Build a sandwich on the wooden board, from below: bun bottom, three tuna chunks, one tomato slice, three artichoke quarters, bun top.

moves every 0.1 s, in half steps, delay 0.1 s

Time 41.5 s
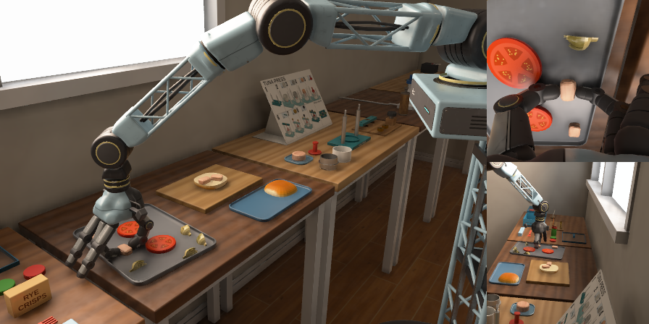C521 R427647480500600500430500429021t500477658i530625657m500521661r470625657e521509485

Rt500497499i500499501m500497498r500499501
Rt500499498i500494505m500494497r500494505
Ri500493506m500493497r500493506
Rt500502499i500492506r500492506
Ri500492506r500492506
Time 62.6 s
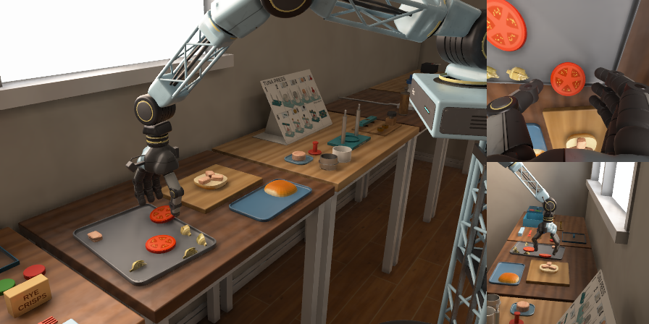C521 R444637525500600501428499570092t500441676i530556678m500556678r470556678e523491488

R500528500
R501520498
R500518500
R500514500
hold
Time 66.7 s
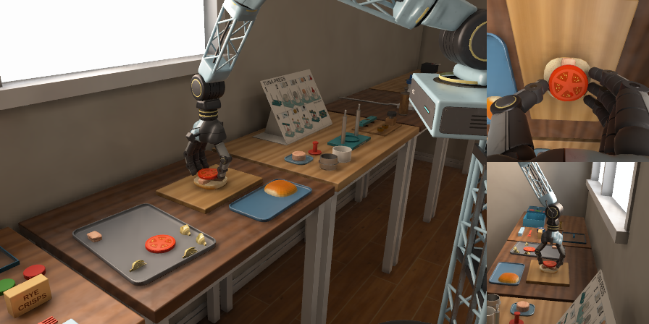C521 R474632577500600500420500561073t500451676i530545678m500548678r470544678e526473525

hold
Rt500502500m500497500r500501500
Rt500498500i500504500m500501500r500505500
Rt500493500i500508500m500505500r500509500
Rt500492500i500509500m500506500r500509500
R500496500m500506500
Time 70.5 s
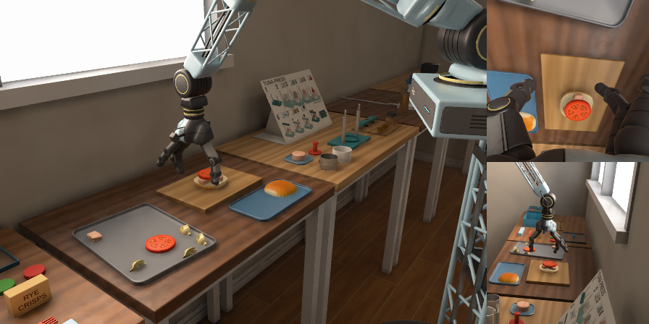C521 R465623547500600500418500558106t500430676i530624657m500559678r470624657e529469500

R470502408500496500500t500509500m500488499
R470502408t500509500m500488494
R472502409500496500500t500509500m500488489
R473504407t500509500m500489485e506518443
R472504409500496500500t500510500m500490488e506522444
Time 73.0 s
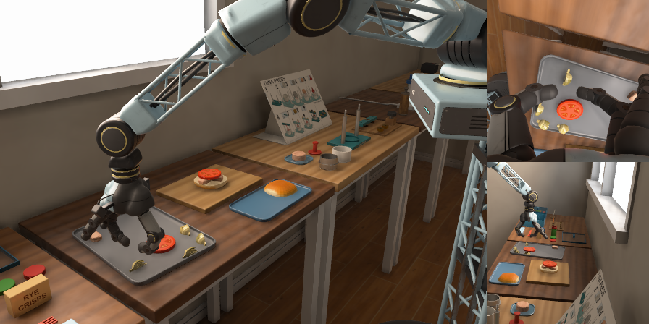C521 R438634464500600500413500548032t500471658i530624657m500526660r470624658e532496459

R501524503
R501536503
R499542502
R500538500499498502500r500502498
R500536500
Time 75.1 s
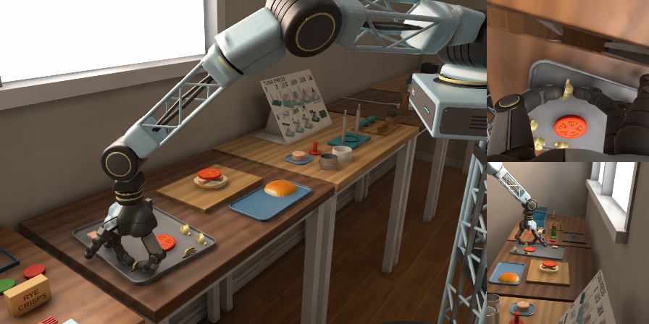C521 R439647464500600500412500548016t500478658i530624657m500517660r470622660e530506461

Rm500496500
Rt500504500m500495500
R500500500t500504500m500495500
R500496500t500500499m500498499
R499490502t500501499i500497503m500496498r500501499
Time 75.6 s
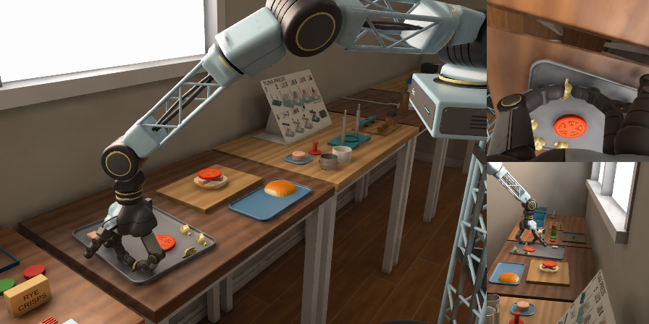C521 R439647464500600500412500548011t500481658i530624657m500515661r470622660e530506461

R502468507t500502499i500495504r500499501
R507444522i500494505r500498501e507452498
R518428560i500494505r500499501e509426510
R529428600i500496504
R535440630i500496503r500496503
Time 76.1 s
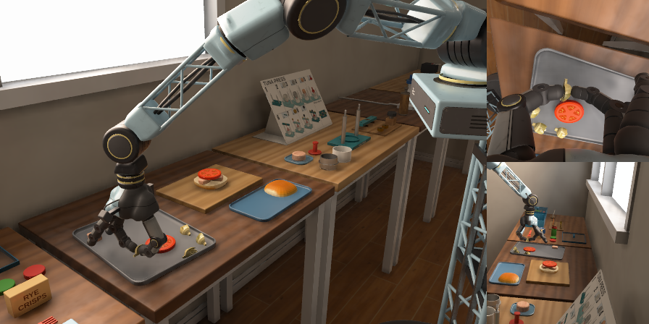C521 R441635472499600500412499548011t500481658i530618663m500515661r470620661e531490464

R540456645i500498501r500499501
R543472648i500501499
R543480650i500500499r500499500e490454573
R542486652i500499501r500499500
R543490650
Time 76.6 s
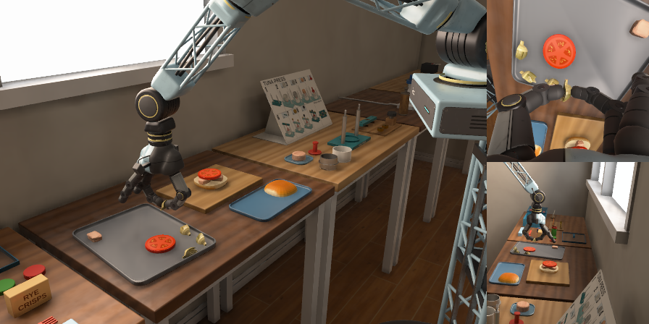C521 R452626510499600499412500548011t500481658i530615664m500515661r470617663e529474484

R543494650r500498502
R542498652e491484588
R543504650
R542510646r500499500
R539516636r500502499
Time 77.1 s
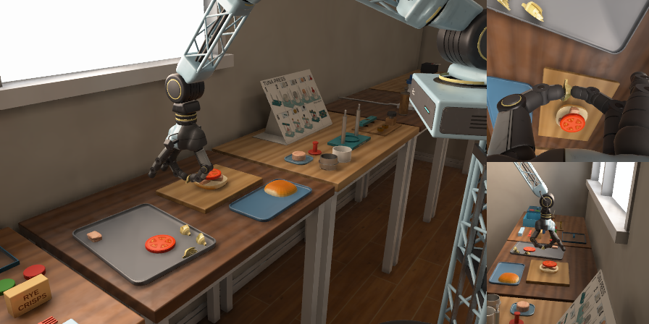C521 R463625549499600500412500548011t500481658i530614665m500515661r470615665e527469509

R535522618501502498500r500501499
R523530581r500499500
R513532545502500501500r500498501e491526531
R506524519e492520510
R502512505
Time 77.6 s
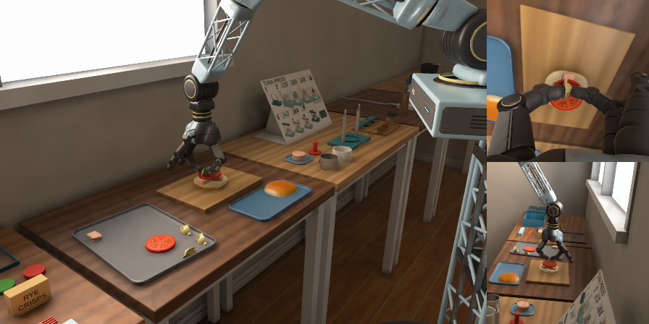C521 R470632572500600500412500548011t500481658i530614665m500515661r470614665e525474523

hold
hold
hold
Rt500501499i500501499m500498499r500501500
Rt500496500i500505496m500504500r500505497
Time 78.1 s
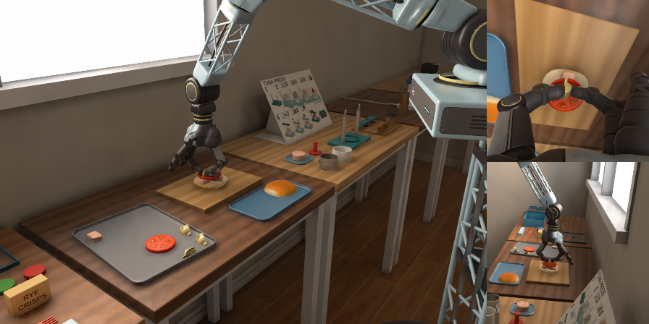C521 R470633572500600500412500548010t500481658i530614665m500515660r470615665e525474523

Rt500492500i500509493m500510500r500508494
Rt500491500i500509492m500511500r500508493
Rm500509500
hold
R500496500i500505496r500503497
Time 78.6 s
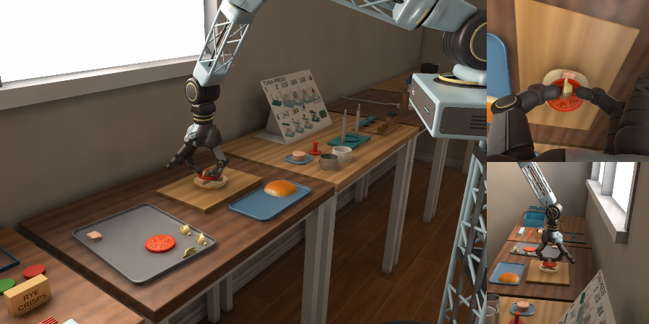C521 R470633572500600500412500548030t500473658i530621661m500526660r470622659e525475523

R498488499i500505496
R499468491500506500500
R502448477500516500500r500504496
R503438439500540500500
R504442401500566500500
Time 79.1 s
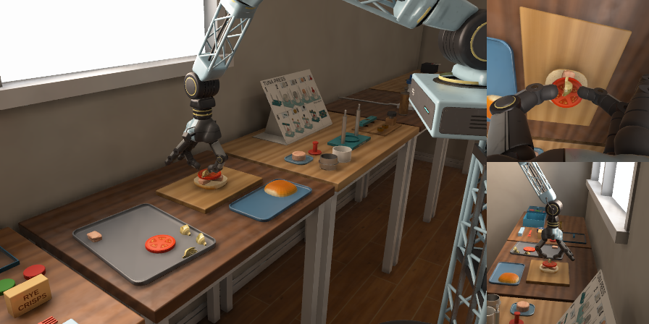C521 R471625569499600500417499555032t500471658i530624657m500527660r470622659e528467516

R504458380501578498500e521476373
R507474377499580497500e521492373
R508486381498578499500e521502380
R506494385500578500500
R504498384500576500500
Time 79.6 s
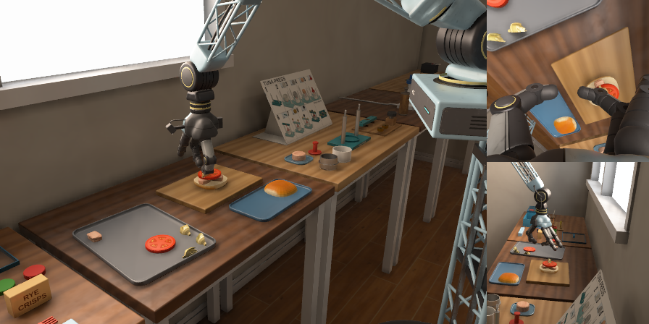C521 R472617539500600500473500596032t500471658i530625657m500527660r470622659e534464484

R504504386500574500500
R506508391498574499500
R506516391498574499500e529532404
R504526391500572500500e531540405
R505534393500570500500e530544413
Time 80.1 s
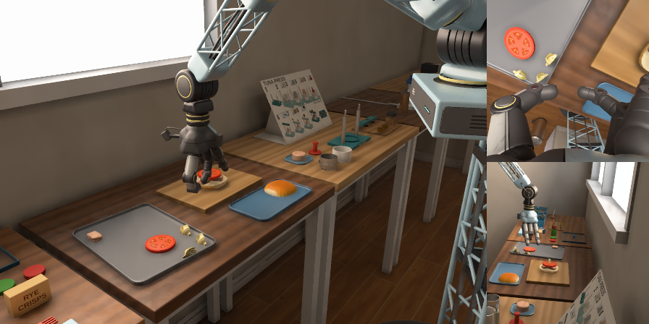C521 R473619509500600500541500591032t500471658i530625657m500527660r470622659e542471458

R505548412500558500500e519552432
R504560437500544500500e507554453
R502556467498524499500e495544479
R500540487
R502520501499502502500
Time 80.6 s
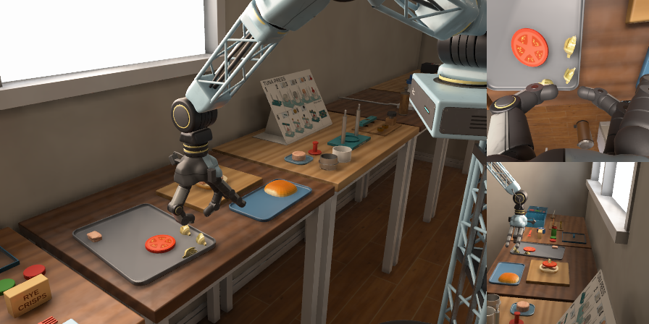C521 R474632492501600500573499568032t500471658i530625657m500527660r470622659e544483447

R499506502499500502500
hold
hold
R502510501500500500500
R502520501500502500500
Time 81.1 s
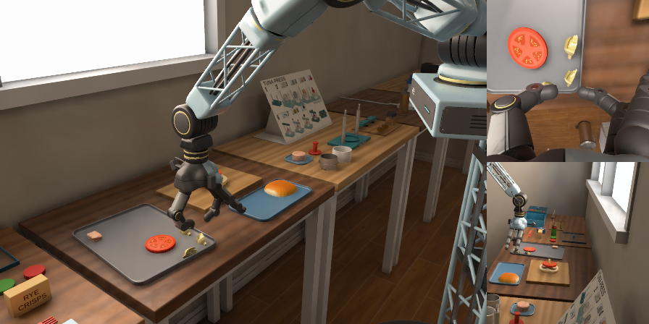C521 R474634492500600500573500568032t500471658i530625657m500527660r470622659e543484447

R502530501
R502534501500502500500
R502534501
R500530500
R500522500
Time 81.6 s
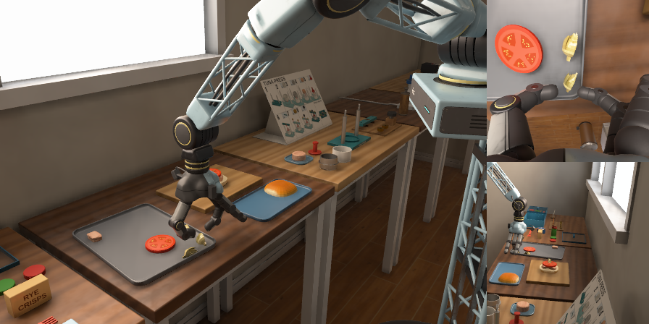C521 R474642492500600500574500567032t500471658i530625657m500527660r470622659e540489448

R500514500
R496508499
R493504495
R490504492
R491506490e501516492
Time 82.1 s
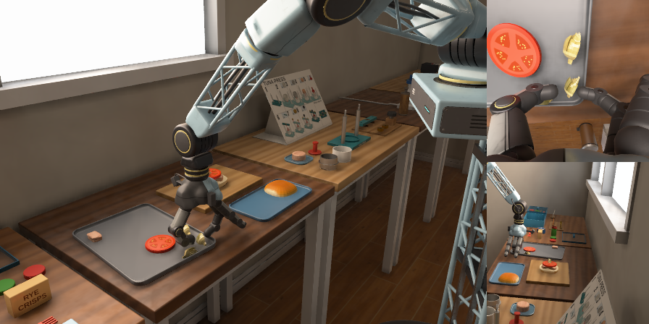C521 R473645491500600500574500567032t500471658i530625657m500527660r470622659e540492448

R492506493
R494506493
R498506499
R505506504
hold
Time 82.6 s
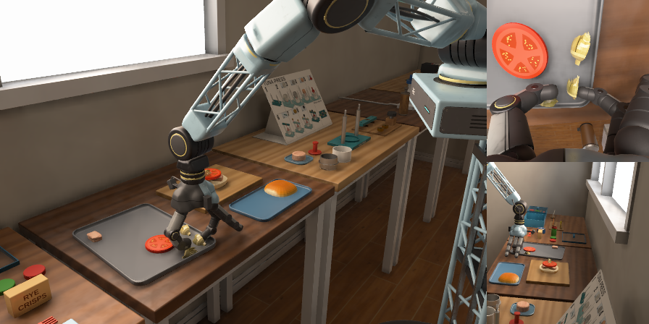C521 R472646490500600500575500567031t500471658i530625657m500525659r470622659e540494447

hold
hold
R501502503t500504500m500499502r500503498
R501500503t500505500m500497502
R498502499t500505500
R495504496t500504500m500496501
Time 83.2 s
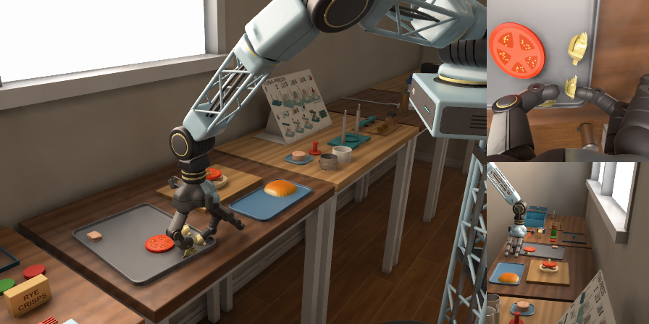C521 R472646490500600500574499567023t500475658i530625657m500521660r470624657e540494447

R496504494t500504500m500496501
R495504496m500496501
R495504496t500504500m500495500
R495504496t500504500m500495500
R497506497t500504499m500494499
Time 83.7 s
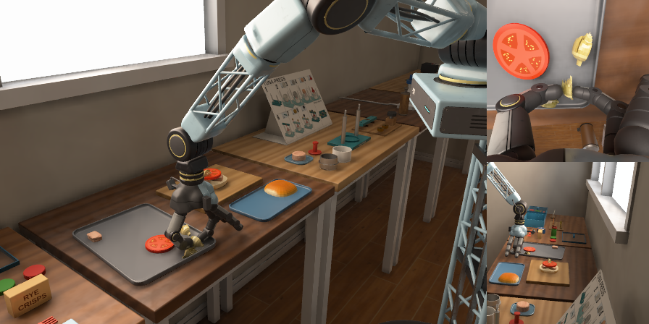C521 R471646489500600500574499567014t500479659i530625657m500517660r470625657e540495447

R499506497t500504500m500495500
Rt500505500m500499500
Rt500501499i500499501m500497499r500499501
Rt500501498i500497503r500495504
Ri500496504r500493506
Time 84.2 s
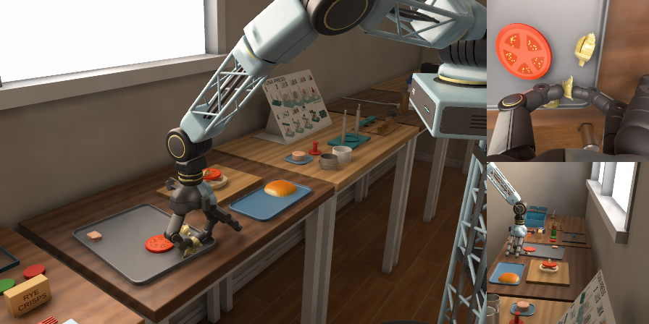C521 R470647488500600500574500567012t500481658i530624658m500516660r470623658e540495447

Rm500496499r500493506
Ri500497503r500495504
R502500501r500496503
R502490501
R501468503
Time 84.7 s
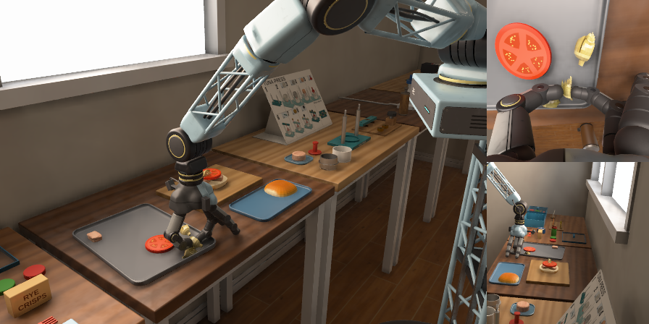C521 R470646488500600500574500567011t500480658i530619662m500515660r470615664e540494447

R500440513i500499500
R501414539500502500500e513438511
R501404571500504500500i500498501e506436525
R500414604500506500500i500497502e492444546
R500434628501508498500e479458563
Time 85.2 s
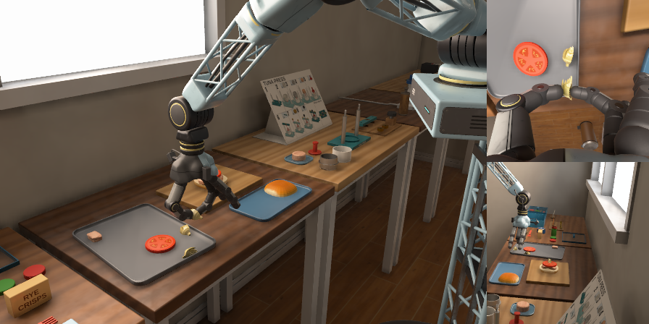C521 R471626502499600500576501565011t500480658i530617663m500514660r470615665e541479452

R502456639499508497500e469474574
R502468644500508500500e465486579
R503480646500508500500i500499501e461498582
R501488647501508498500
R501496647501508498500
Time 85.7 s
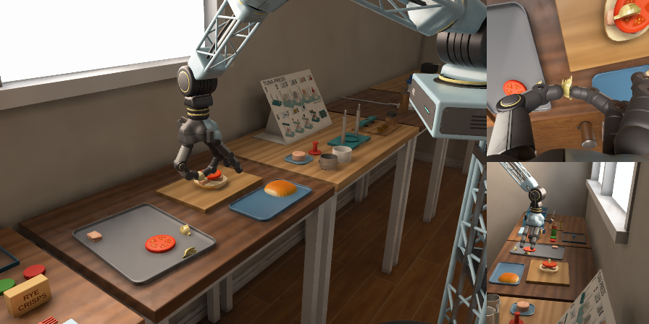C521 R471618540500600500581500559011t500480658i530615665m500514660r470615665e532476474

R503506648500508500500e461520594
R503516646502508501500e463530595
R502528637502508501500e465540594
R502542616502508501500e469548584
R502552588e474550569
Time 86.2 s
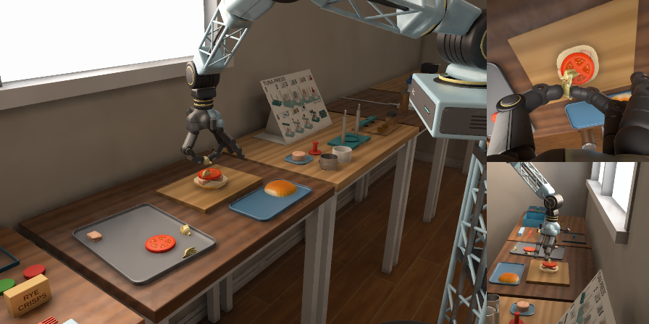C521 R472623576501600500585499553011t500480658i530614665m500514660r470615665e523484499

R501552549499502502500e483542545
R499544519
R499526504
R500512500
hold
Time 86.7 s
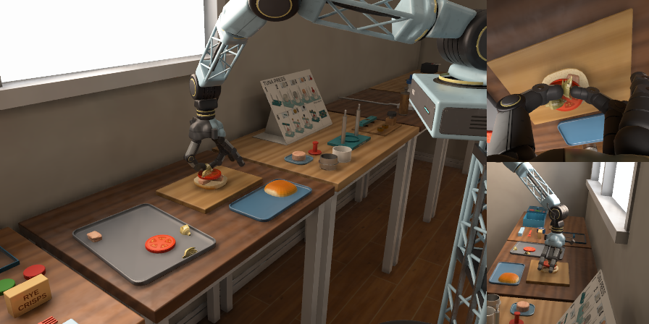C521 R472633583500600499585500552011t500480658i530614665m500514660r470615665e520492506

hold
hold
Rm500498499
R502500501502500501500t500499500i500504497m500501499r500503498
Rt500496500i500508494m500507500r500507494
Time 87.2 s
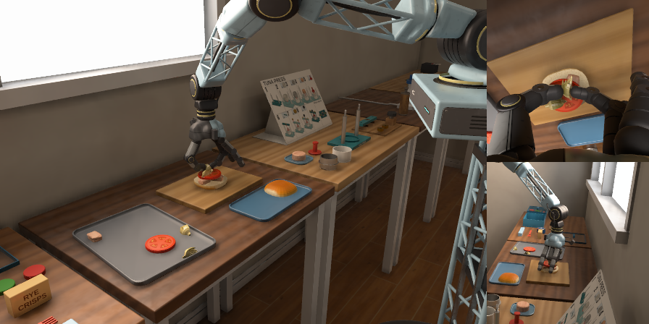C521 R472633583500600500585500552011t500480658i530615665m500515660r470616664e520492505

Rt500494500i500510492m500509500r500509493
R500500500t500494500m500508500r500507494
Rt500496500
R500496500
R501488498r500503497
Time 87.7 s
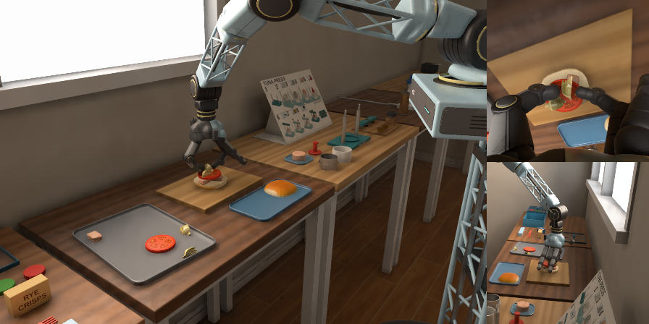C521 R472633583500600500585500552026t500474658i530624657m500524660r470622660e520492505

R499470491
R498452478
R492442440500496500500
R489444402500492500500e525456422
R485458373501488498500e529464404
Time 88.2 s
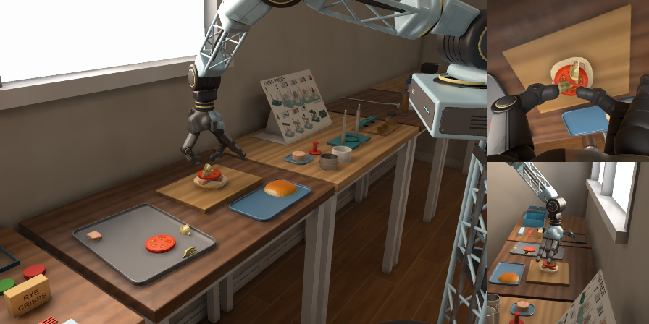C521 R471621571499600500584501555027t500473658i530624657m500524660r470623659e524482495

R485474362501488498500e531474405
R483488361501488498500e531484409
R485498362498490499500e532492414
R482504359498488499500
R484512360500488500500
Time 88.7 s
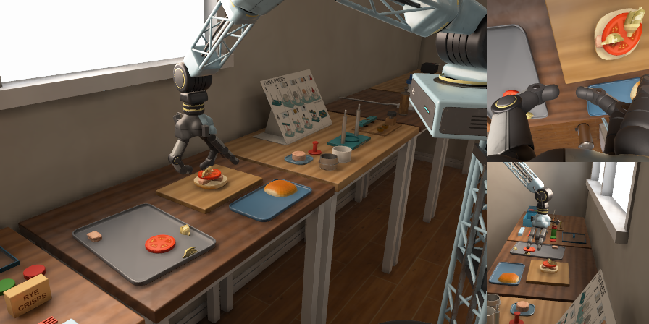C521 R466618535500600500578500563027t500473658i530624657m500524660r470623659e532478471

R484524364500488500500e527516427
R485536373498490499500e522528434
R488550400498492499500
R491560431
R496552464500498500500
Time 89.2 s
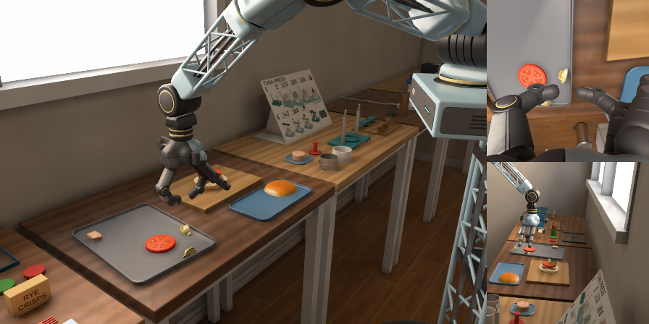C521 R463628505500600501572499569027t500473658i530624657m500524660r470623659e537485456

R498538489
R500520500
hold
hold
hold
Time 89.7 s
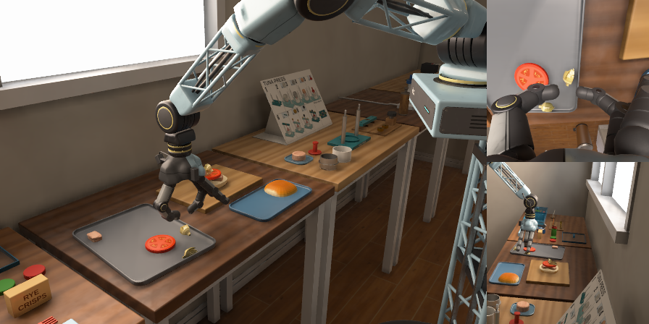C521 R462634504500600501572499569027t500473658i530624657m500524660r470623659e536489456

R502508501497498501500
R502520501
R501530503
R500534500e494526498
R500534500
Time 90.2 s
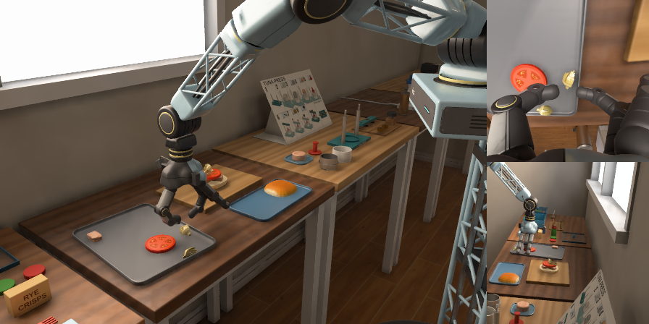C521 R462639504500600500572500570027t500473658i530624657m500524660r470623659e534492457

R502530501
R502522501
R500514500
R495508496
R492504493
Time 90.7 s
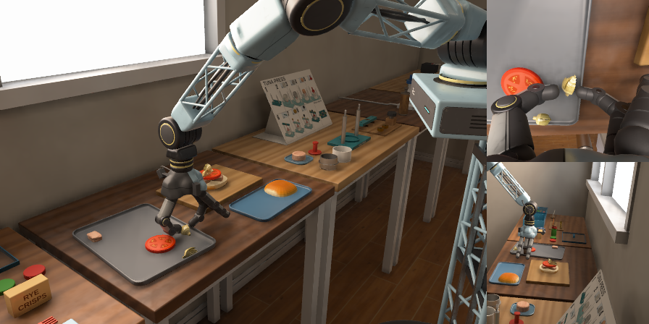C521 R462645503500600500572500570027t500473658i530624657m500524660r470623659e533496458

R489504490
R489504490
R491506490
R494504493
R498506499
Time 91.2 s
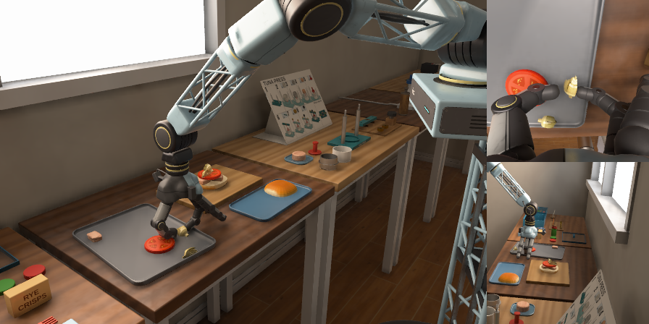C521 R460646501500600500572500570027t500474658i530624657m500524660r470623659e533498457

R502506505
R504506506
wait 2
R501502503t500502501m500501502r500502498
R501498503t500505500m500497501
R502500501
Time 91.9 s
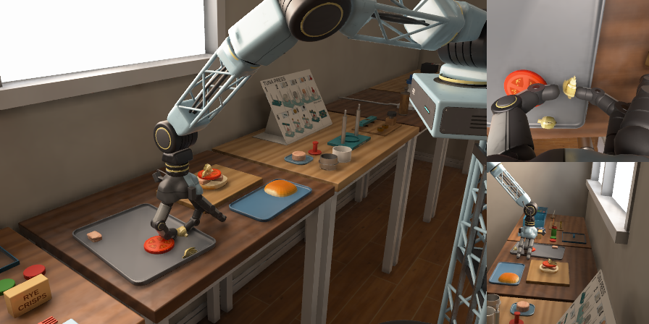C521 R460646501500600500572500570024t500474658i530624657m500522659r470622659e533498457

Rt500505500m500496501
R500502500t500504500m500496500
R498504499m500496500
Rt500503500m500495500
Rt500504500
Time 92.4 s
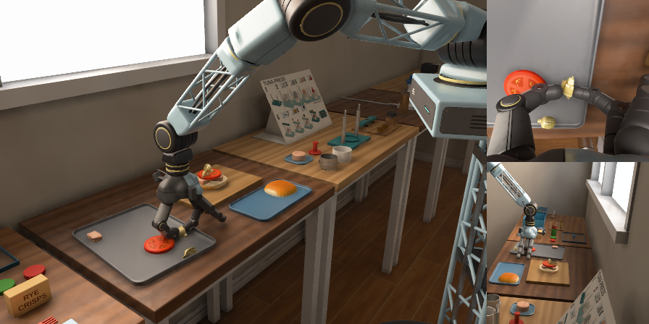C521 R460646501500600500572500570014t500480658i530624657m500517660r470622660e533498457

Rt500504500m500495500
R500504500t500500499m500499499
Rt500501499i500497503m500497499r500501499
Ri500494505r500499500
Rt500502499r500499501
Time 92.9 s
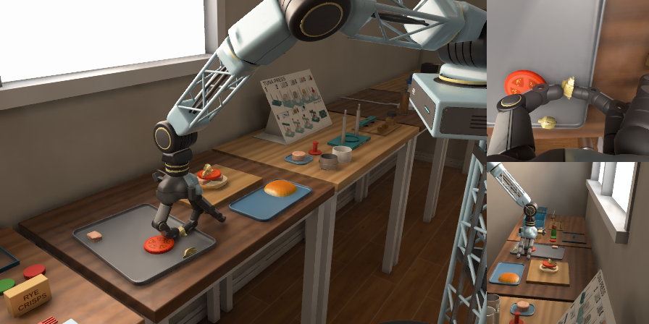C521 R460646501500600500572500570012t500480658i530624658m500516660r470621660e533498457

Ri500497503
R500502500i500496503r500501499
R500500500
R500492500i500498502
R501472503i500498501r500498501
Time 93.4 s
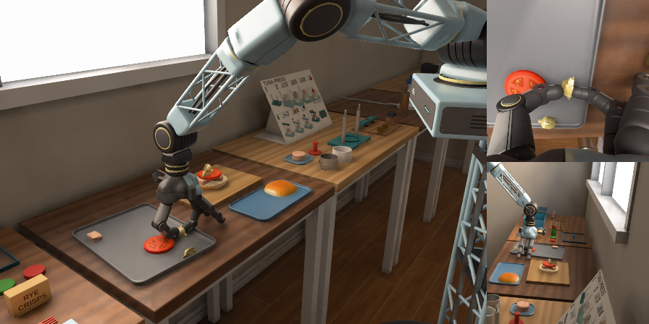C521 R460646501500600500572500570012t500480658i530616664m500516660r470619662e533498457

R502448507500498500500r500497502e510466495
R508418531500490500500i500500499m500498499r500496502e513440505
R517404558500482500500t500501500i500499500r500498502e511422521
R525410593500472500500i500510492m500499501r500509493e502418548
R533430619501464498500t500504501m500496501e492430567
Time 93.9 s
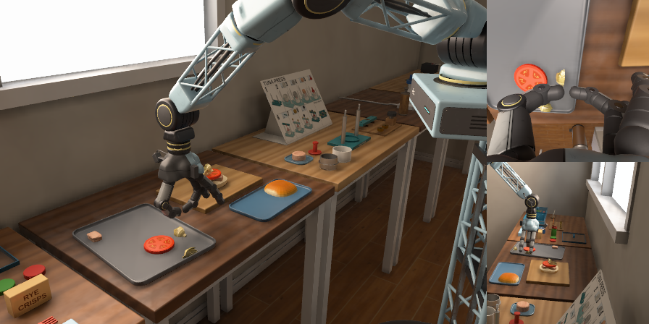C521 R462628509499600500565501576007t500482657i530615664m500513659r470616664e535481462

R536454633501460498500t500505501e484444584
R539470638501458498500t500505500m500495500e481456591
R540484641500456500500t500505500e478468599
R530492609500466500500t500505500e484480579
R515498552t500502500m500499500e492492538
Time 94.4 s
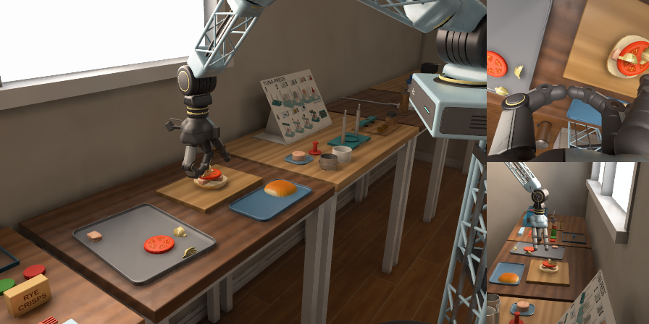C521 R472618545499600499532501595000t500487658i530624657m500508661r470624657e531470485

Rt500501499i500498502m500496498r500498501e498500506
Ri500495504r500497503
R499500497500502500500t500500498m500497498
R496500488500506500500t500495500i500499501m500505500r500499501
R489500462500512500500t500487502i500503498m500514500r500501499
